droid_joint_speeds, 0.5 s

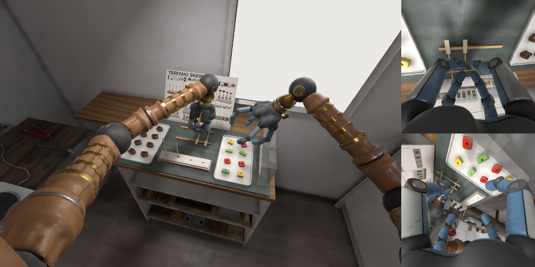R joints 47 62 -71 101 83 -85 -114, 719 -111 191, 9 54 -84, -95 29 9, 112, tips 0 -66 179, 66 0 179, 0 66 178, -66 0 178. L joints 19 67 -71 74 51 -102 -5, 823 104 95, 11 17 -98, -63 77 6, 22, tips 0 21 179, 20 0 179, 0 -21 179, -21 0 179. Torso joints 351. Base. Head 7 45. Camera 120 9 758, 70 9 -71, 12 -99 0

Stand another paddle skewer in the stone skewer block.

[0.00, 0.00, 0.00, 0.00, 0.00, 0.00, 0.00, 0.43, 0.000, 0.000, 0.000, 0.000, 0.000, 0.000, 0.000, 0.000, 0.000, 0.000, 0.000, 0.000, -0.16, 0.05, 0.04, -0.41, 0.08, 0.05, -0.21, 0.89, 0.000, 0.000, 0.000, 0.000, 0.000, 0.000, 0.000, 0.000, 0.000, 0.000, 0.000, 0.000, 0.000, 0.000, 0.000, 0.000, 0.00, 0.00]
